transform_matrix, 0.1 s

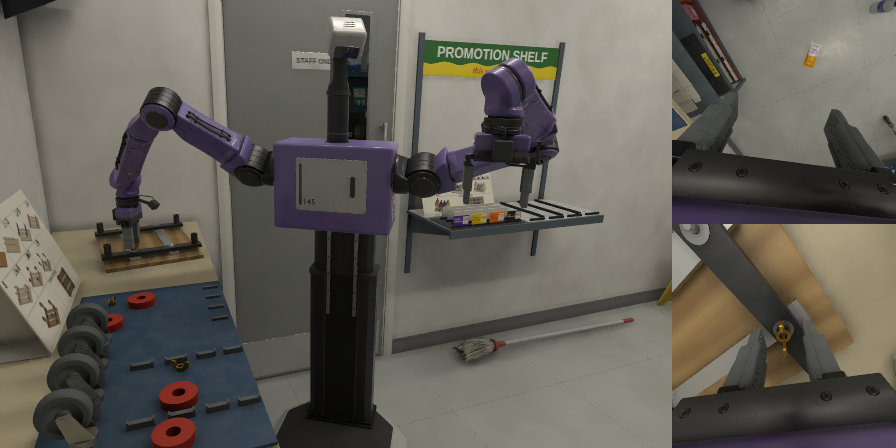R 94 -659 69, 0 0 -100, 97 26 0, 41. L 437 392 357, 0 0 -100, 0 100 0, 94. Base. Camera 1355 276 550, -94 -20 -27, -21 98 2
right matrix: -0.262 0.965 -0.004 0.094 0.965 0.262 0.000 -0.659 0.001 -0.004 -1.000 0.069; gripper: 0.041
left matrix: -1.000 0.000 0.000 0.437 0.000 1.000 0.000 0.392 0.000 0.000 -1.000 0.357; gripper: 0.094
base: 0.000 0.000 0.000

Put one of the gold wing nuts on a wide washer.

right matrix: -0.218 0.976 -0.004 0.092 0.976 0.218 0.001 -0.672 0.002 -0.004 -1.000 0.069
left matrix: -1.000 0.000 0.002 0.437 0.000 1.000 0.000 0.392 -0.002 0.000 -1.000 0.357
